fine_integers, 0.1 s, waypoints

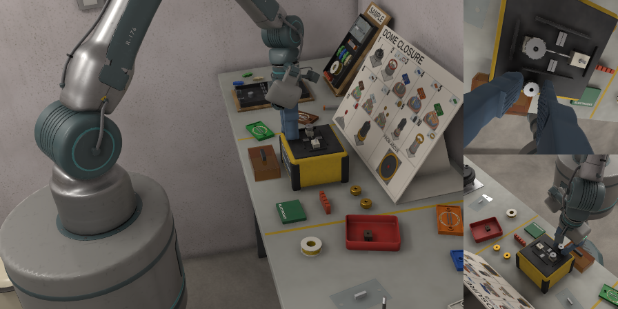R 520 129 113, -6 -21 -98, -22 -95 21, 24. Camera 40 -938 806, 24 81 -53, 93 -35 -10
52042,12886,11311,29109,-3266,-504,2363

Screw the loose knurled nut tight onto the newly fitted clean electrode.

52059,13003,10475,29130,-3239,-466,2362
